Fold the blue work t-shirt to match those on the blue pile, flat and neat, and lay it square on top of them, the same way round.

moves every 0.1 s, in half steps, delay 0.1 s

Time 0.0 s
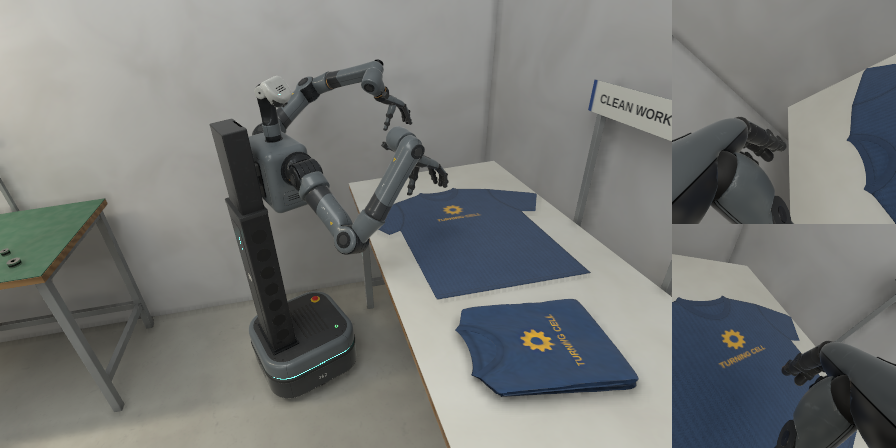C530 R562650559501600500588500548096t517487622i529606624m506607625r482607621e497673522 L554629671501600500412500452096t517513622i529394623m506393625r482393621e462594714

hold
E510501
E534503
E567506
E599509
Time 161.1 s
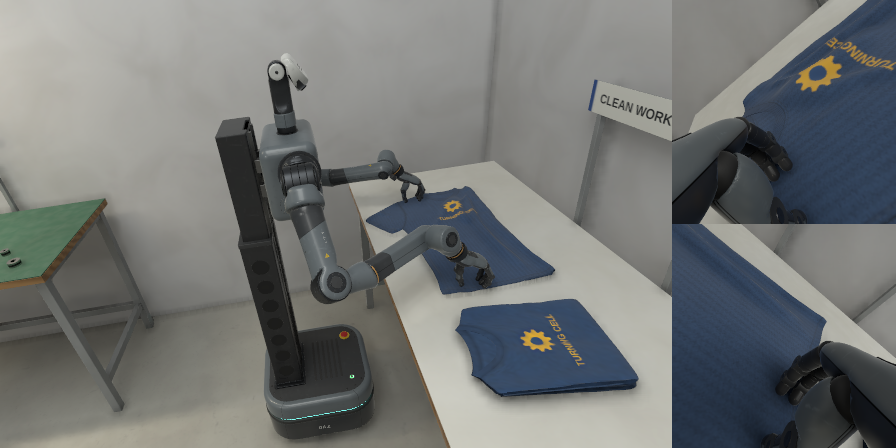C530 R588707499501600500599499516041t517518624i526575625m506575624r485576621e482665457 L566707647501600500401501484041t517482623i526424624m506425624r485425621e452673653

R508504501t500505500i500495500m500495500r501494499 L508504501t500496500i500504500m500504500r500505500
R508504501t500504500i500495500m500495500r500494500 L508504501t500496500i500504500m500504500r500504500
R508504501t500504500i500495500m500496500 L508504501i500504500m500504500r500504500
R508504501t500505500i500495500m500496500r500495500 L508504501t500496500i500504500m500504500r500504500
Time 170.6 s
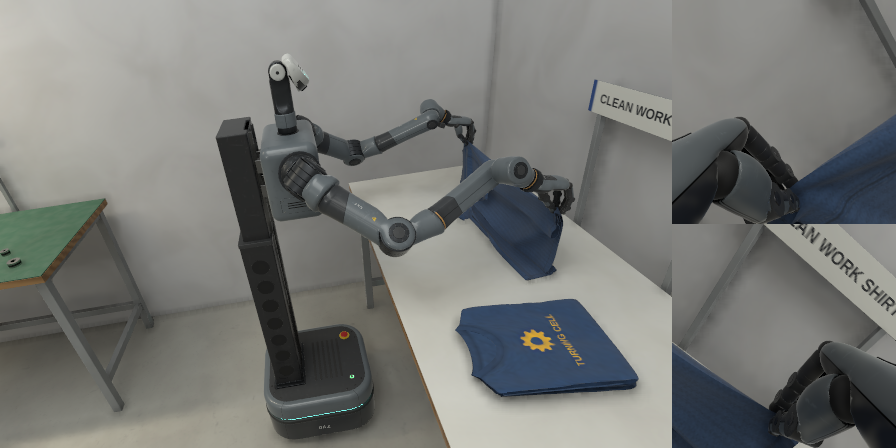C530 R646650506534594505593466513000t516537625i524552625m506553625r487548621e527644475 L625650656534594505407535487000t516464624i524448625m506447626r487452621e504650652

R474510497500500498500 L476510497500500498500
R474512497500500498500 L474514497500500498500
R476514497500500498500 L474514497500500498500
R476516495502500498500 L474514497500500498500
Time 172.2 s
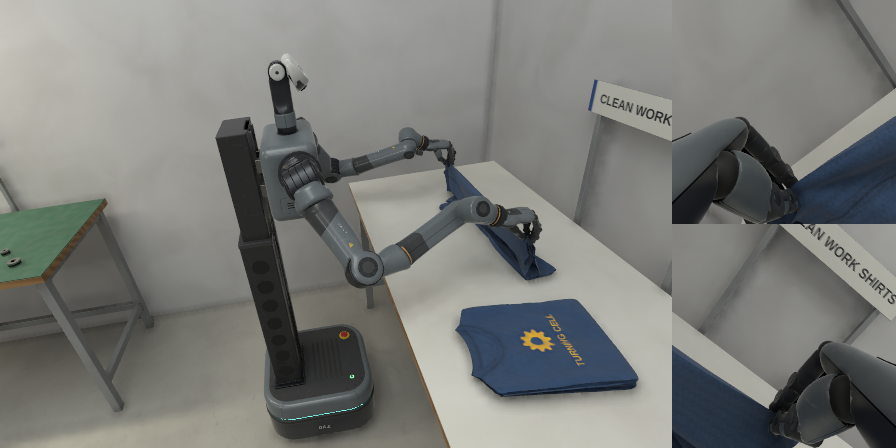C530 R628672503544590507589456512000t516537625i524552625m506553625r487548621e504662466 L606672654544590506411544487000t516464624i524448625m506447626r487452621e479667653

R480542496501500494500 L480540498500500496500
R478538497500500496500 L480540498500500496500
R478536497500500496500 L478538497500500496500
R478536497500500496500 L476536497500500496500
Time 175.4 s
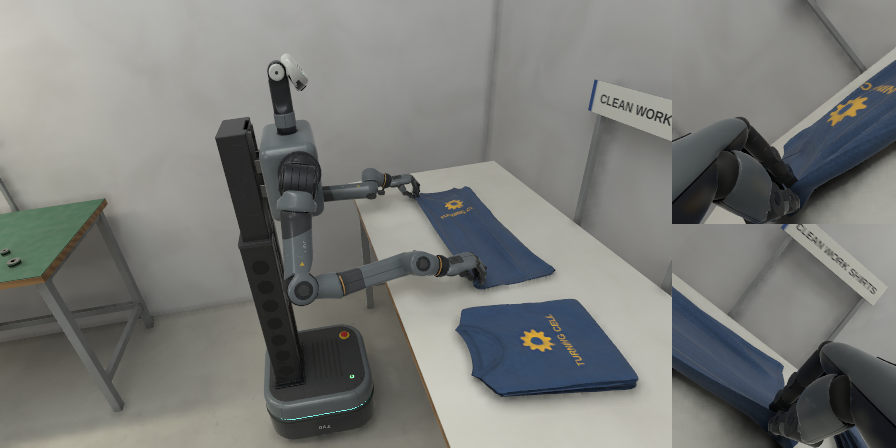C530 R592703499554584508583445513000t516537625i524552625m506553625r487548621e459676472 L570703649554584508417555487000t516464624i524448625m506447626r487452621e435679634

R528474503 L528472503
R530470504500500502500 L530468506500500502500e531496530
R532466504 L532466506e534494534
R534462504500500502500 L536464504500500502500e538494531
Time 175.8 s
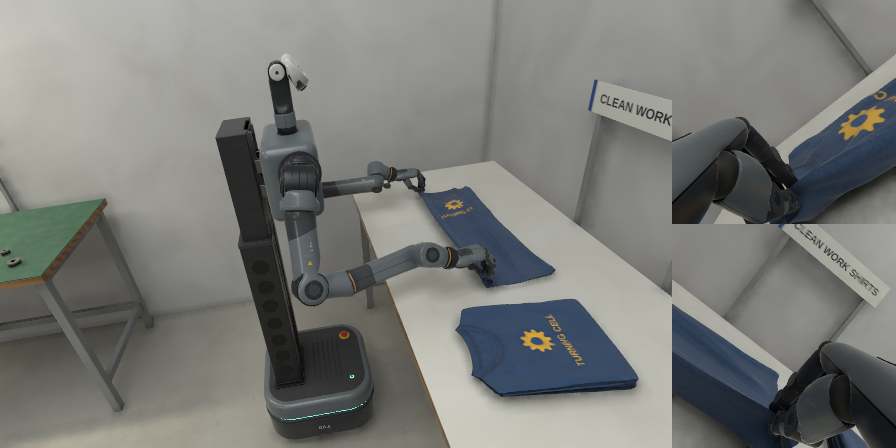C530 R598697500553585508584447513000t516537625i524552625m506553625r487548621e466675469 L576696650553585508416553487000t516464624i524448625m506447626r487452621e441678639

R536462504498500504500 L538460505500500504500e543492528
R538460505500500504500 L537458507500500504500
R540456503500500504500 L539456507500500504500
R540454503499500506500 L539452507500500504500
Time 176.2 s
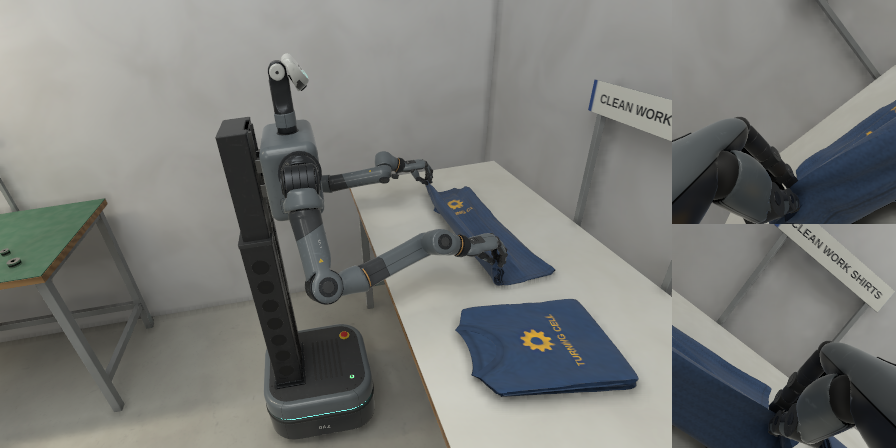C530 R606688501550586508585449513000t516537625i524552625m506553625r487548621e476673466 L584688651550586507415551487000t516464624i524448625m506447626r487452621e450677645

R540452505499500506500e559474483 L542452505499500506500
R540452505498500504500e558474487 L542452505499500506500
R542450505498500504500 L542448505500500504500
R542450505499500506500 L542448505500500504500
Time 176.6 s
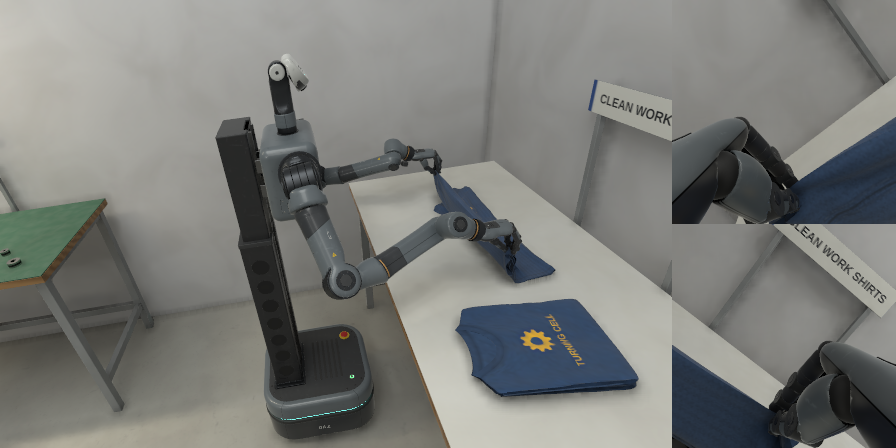C530 R615678502547588507587452513000t516537625i524552625m506553625r487548621e489667463 L593677652547588507413547487000t516464624i524448625m506447626r487452621e462673651

R542448505499500506500 L543448507500500504500
R542448505500502504500 L543448507499500506500
R542448505500502504500 L544446505
R540448505499500506500 L542448505500500504500
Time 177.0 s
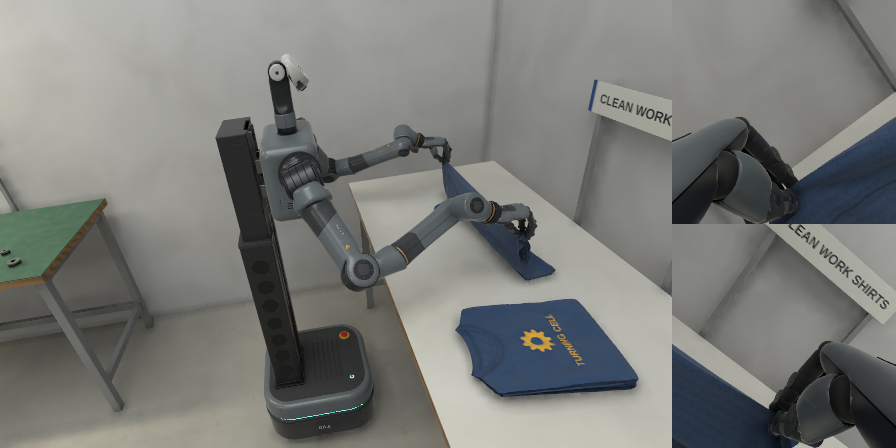C530 R625666503544590507589456513000t516537625i524552625m506553625r487548621e502661463 L603666653543590506411544487000t516464624i524448625m506447626r487452621e475668655

R540448505497500506500 L540448505499502506500
R540448505498500504500 L540448505
R538448505500500504500 L540448505500500504500
R536448504500500504500 L536450504499500506500
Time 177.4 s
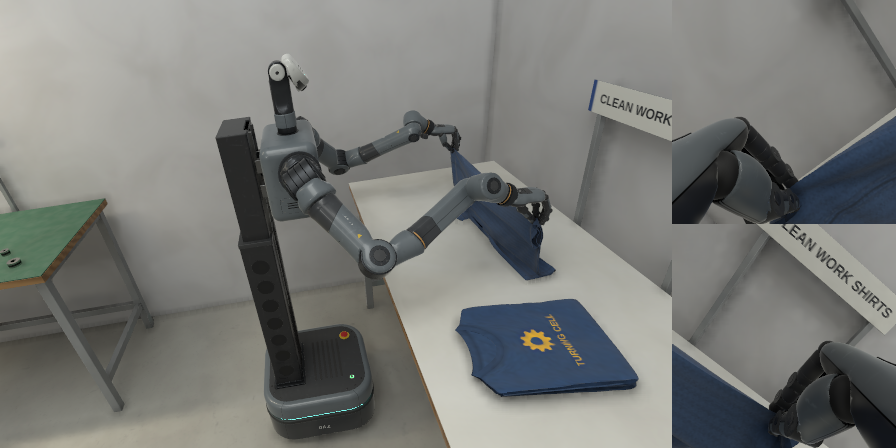C530 R634655504540592506591460513000t516537625i524552625m506553625r487548621e513654465 L612655654540591506410541487000t516464624i524448625m506447626r487452621e488660657

R534450504500500504500 L534450504501500506500
R532454504497500506500 L532452504500500504500
R530454504497500506500 L530452504500500504500
R528454503500500504500 L528456505500500504500
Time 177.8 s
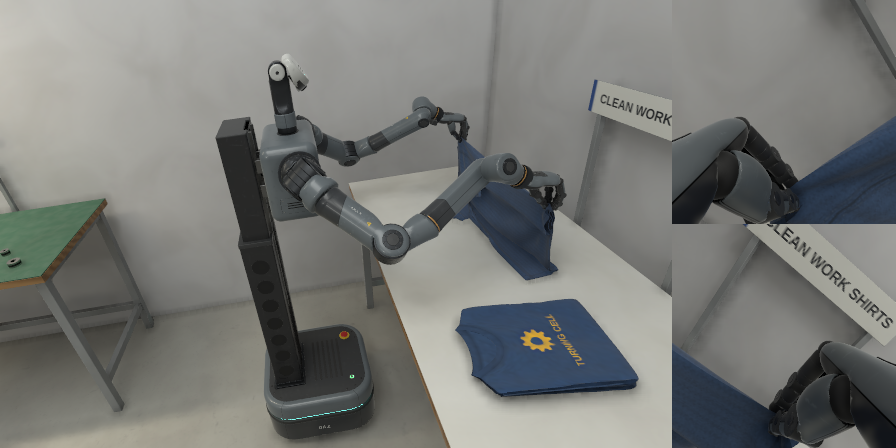C530 R641644505536593505592464514000t516537625i524552625m506553625r487548621e523645469 L619644655536593505408537487000t516464624i524448625m506447626r487452621e499652656

R526458503500500504500 L528458505500500504500
R524460503500500504500 L524460503500500504500
R520464502500500504500 L522464503500500504500
R518468502498500504500 L518468502500500504500
